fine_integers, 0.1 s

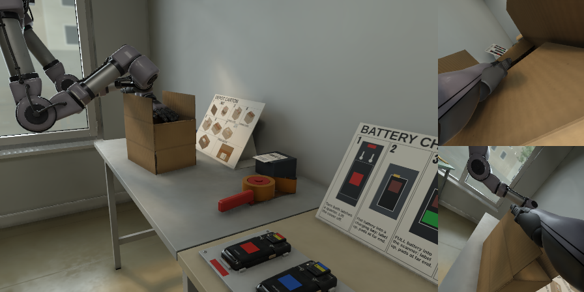R 402 -116 263, 7 40 -92, 16 90 40, 30, tips 55 104 74, 30 143 97, 5 153 102, -20 145 98, -44 122 85. L 544 45 142, 6 -29 -96, -19 94 -30, 30, tips 55 -104 74, 30 -143 97, 5 -154 101, -20 -144 97, -44 -122 85. Base. Camera 82 -1255 434, 49 83 -26, 86 -51 1
40200,-11612,26295,2623,30278,6348,2964,5527,10372,7414,3031,14337,9684,500,15336,10209,-2011,14483,9762,-4434,12232,8501,54421,4525,14208,-3015,30641,-4645,2960,5525,-10398,7386,3030,-14326,9684,500,-15391,10098,-2008,-14431,9718,-4429,-12211,8539,0,0,0

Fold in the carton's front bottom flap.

40105,-11600,26252,2624,30304,6361,2906,5588,10332,7432,3006,14331,9693,500,15289,10246,-2013,14480,9767,-4472,12169,8561,54267,4702,13961,-3073,30653,-4504,2799,5647,-10354,7378,3039,-14377,9648,500,-14992,10597,-2018,-14445,9701,-4454,-12220,8476,-17,8,1
